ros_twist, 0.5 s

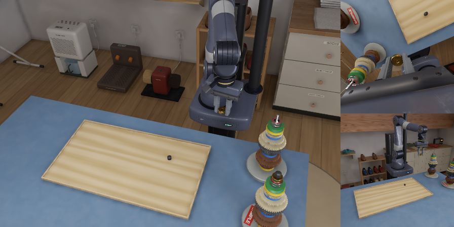R 389 97 277, 1 0 -100, -15 -99 0, 28. Base. Camera 1192 248 1017, -67 -29 -68, -34 94 -6

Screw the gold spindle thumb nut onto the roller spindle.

twist: {linear: {x: -0.062, y: 0.261, z: 0.055}, angular: {x: 0.00, y: 0.00, z: 0.93}}
gripper: {position: 0.000}
cmd_vel: {linear: {x: 0.000, y: 0.000}, angular: {z: 0.000}}
